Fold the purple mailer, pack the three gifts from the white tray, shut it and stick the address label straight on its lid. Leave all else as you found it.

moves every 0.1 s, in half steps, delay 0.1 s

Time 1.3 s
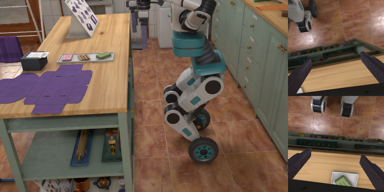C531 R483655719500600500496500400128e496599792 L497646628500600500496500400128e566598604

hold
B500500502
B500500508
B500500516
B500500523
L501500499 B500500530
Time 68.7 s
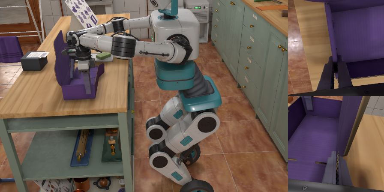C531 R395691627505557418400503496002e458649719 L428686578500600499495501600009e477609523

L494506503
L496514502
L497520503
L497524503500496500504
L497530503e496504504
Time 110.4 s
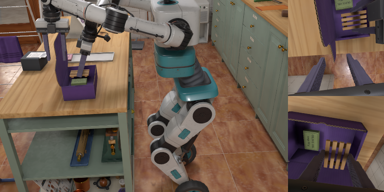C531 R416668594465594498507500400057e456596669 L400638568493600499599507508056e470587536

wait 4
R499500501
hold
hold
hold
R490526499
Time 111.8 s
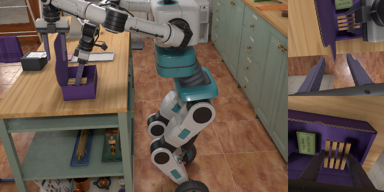C531 R412680594466594497507500400057e455604667 L400638568493600499599507508056e470587536

R499534499
R500528500
R500528500
R500526500
R500516500
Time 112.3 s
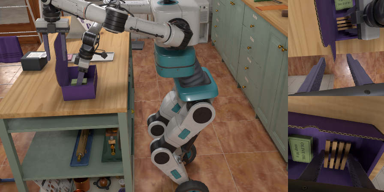C531 R411689594466594497507500400057e454609666 L400638568493600499599507508056e470587536

hold
hold
hold
R500500500500500500513
hold
hold
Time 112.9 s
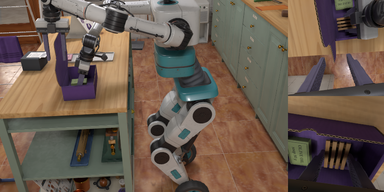C531 R411692594466594497507499400058e454610666 L400638568493600499599507508056e470587536

hold
R503484500
R506456500
R508434500
R513426501
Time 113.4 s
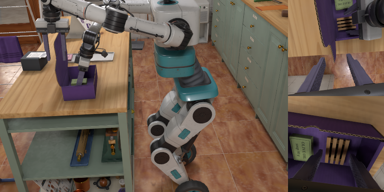C531 R411687594466594497507499400070e454607667 L400638568493600499599507508056e470587536

R517424502
R521420503
R517438529500512500500e507454522
R501476579500530500500
R488502614501542499500
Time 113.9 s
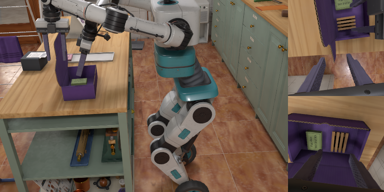C531 R416666599465594499500499400070e456595671 L400638568493600499599507508056e470587536

R484508621501544499500
R487506621501546499500
R488506622501546499500
R487508621501546499500
R485508620500546500500
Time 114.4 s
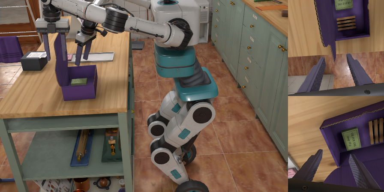C531 R412668633468594514458499409070e455592692 L400638568493600499599507508056e470587536

R480506617500546500500e513494563
R468506615501546499500
R455506608501546499500
R446508603501544499500
R439506599500544500500
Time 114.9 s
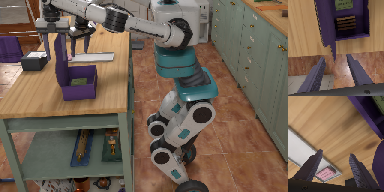C531 R403670665478594525423499436070e457592709 L400638568493600499599507508056e470587536

R436506596500544500500
R435506595501544501500
R435506595501544501500
R441504585501540501500
R455504564501530501500
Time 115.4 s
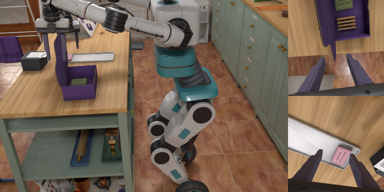C531 R385672692492594532403500474070e455599709 L400638568493600499599507508056e470587536

R463502550501524501500
R464502545501522501500
R475502534501514501500
hold
R496500499501500501500
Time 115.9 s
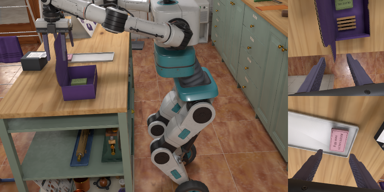C531 R377672704499594533400500494070e451608697 L400638568493600499599507508056e470587536

hold
R499500499501500501500
hold
hold
R500506500500500500497
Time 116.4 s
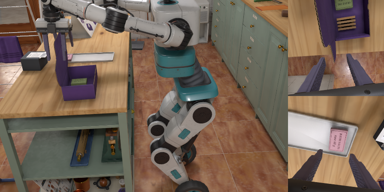C531 R376672704498594534400500495070e451608697 L400638568493600499599507508056e470587536

R499538499
R497570497
R497570497
R497554497
R499542499
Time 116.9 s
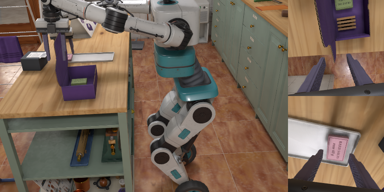C531 R376685703498594534400500495067e451614696 L400638568493600499599507508056e470587536

R499538499
R500522500
hold
R499500501
hold
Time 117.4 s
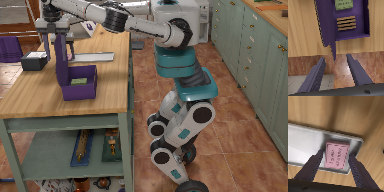C531 R376692703498594534400500495067e450619694 L400638568493600499599507508056e470587536

hold
R500498500500500500483
hold
R500500500
hold
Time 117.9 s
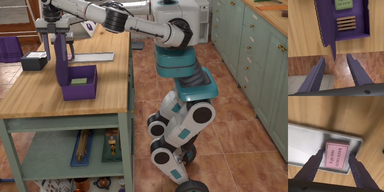C531 R376692703498594534400500495065e450619694 L400638568493600499599507508056e470587536

hold
hold
R500494500500500500494
R500460500
R503422497500498500500
R513406482500492500500
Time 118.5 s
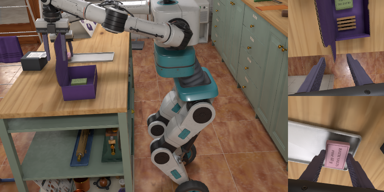C531 R376686703498594534400500494055e450617695 L400638568493600499599507508056e470587536

R524414465500484500500
R539446446499474499500
R549476431500468497500e520450540
R557492420501462499500
R565496408499456499500
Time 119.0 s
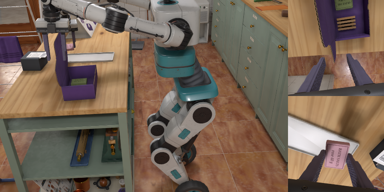C531 R385670689489594533404499472055e455600707 L400638568493600499599507508056e470587536

R569498398499454499500
R572498395500452497500
R568498394500452497500
R560498387499452499500
R549498382499450499500
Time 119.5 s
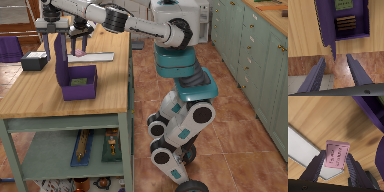C531 R404669661476594525426499432055e457592709 L400638568493600499599507508056e470587536

R534498377499450499500
R524498373500450500500
R516498371500452500500e492498420
R514498369500452500500
R514496372500452500500
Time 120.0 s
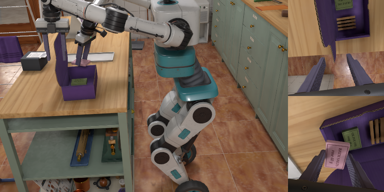C531 R412668626468594512466500406055e455592692 L400638568493600499599507508056e470587536

R514496372497452500500
R514496372499452501500
R512498395499460501500
R506500449499480501500
R500498489
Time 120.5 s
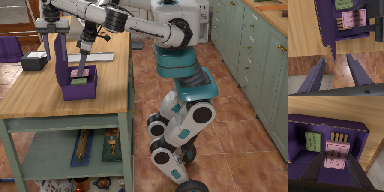C531 R417668594466594498507500400055e456596669 L400638568493600499599507508056e470587536

hold
hold
R484528499
R470556500
R473562500
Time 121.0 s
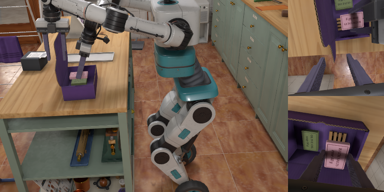C531 R414672594466594498507500400055e456597668 L400638568493600499599507508056e470587536

R482552499
R492542500
R497536500
R500534500
R501530499
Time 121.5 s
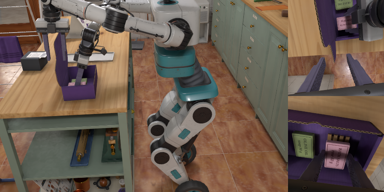C531 R411685594465594497507500400055e455605666 L400638568493600499599507508056e470587536

R500518500
R500506500
hold
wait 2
R500498500500500500510 L500500503
R500494500 L499500504500502500500
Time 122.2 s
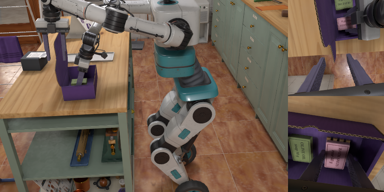C531 R411688594465594497507500400055e454608666 L400638568493600499599507508056e470587536

R503474500
R506450500
R510438501
R514436502500500500491
R520432502
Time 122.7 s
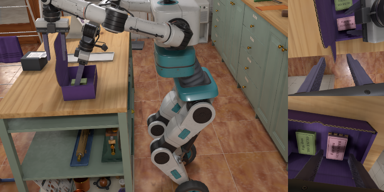C531 R413677594465594497507500400065e455603667 L400638569493600499600507507056e470587536

R524432509500504497500
R516442536496524496500
R504454566491546492500
R499458581488556489500
R499458584488558489500
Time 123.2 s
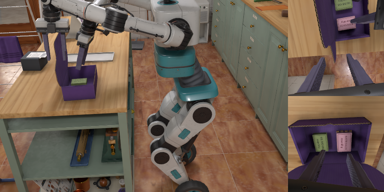C531 R416661604468595500483495402056e456593675 L400638569493600499600507507056e470587536

R499460584490556491500e506472562
R501460582490556491500e510472560
R501460582488556489500
R498460579488556489500
R490460573490556491500
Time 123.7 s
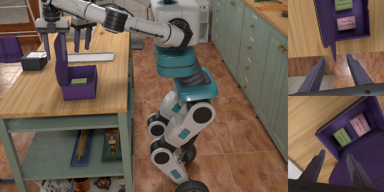C531 R416649627479598503433488426056e457586694 L400638569493600499600507507056e470587536

R482462565490556491500
R464466548490556491500
R445472531490556491500
R431480513491550492500
R424484500493544493500 L500500500
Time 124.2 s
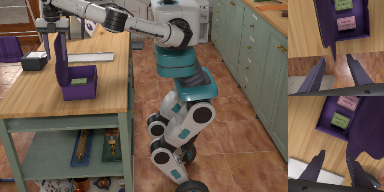C531 R406640641490599501404490473056e459584700 L400638569493600499600507507056e470587536

R433488496494534495500
R466496496497516500500
R491500498500504503500
hold
hold
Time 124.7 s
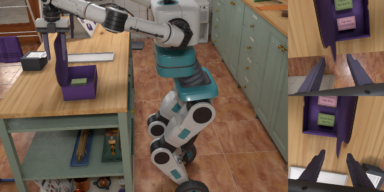C531 R395638640493600499400493494056e456587688 L400638569493600499600507507056e470587536

hold
R496518499501500499484 L497518500501500499484
R493536499500500497500 L493536499501500496500
R490544499498498496500 L490544496500500494500
R492542500500500494500 L493542499
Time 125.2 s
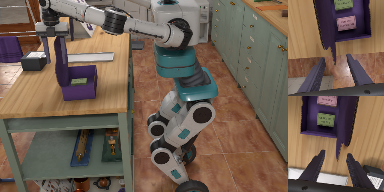C531 R394643640494600499400494493056e456589687 L399643569495600500600505507056e469589536

R493540499501500496500 L494540500500500497500
R494538497500500497500 L494538497501500496500
R496524499 L496524499500500497500
L497506500
hold
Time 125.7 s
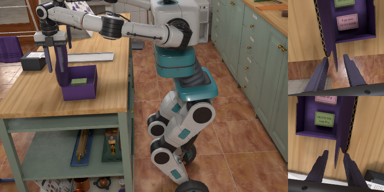C531 R392652640498600499400498494040e454595685 L397652569498600500600502507040e467594537

hold
hold
R500500500501500499500
R500500500501500499460 L500500500500500500460
hold
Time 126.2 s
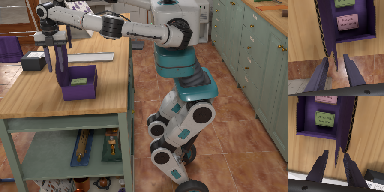C531 R393652640498600500400498493040e454595685 L397652569498600500600502507040e466594538

hold
hold
hold
hold
hold
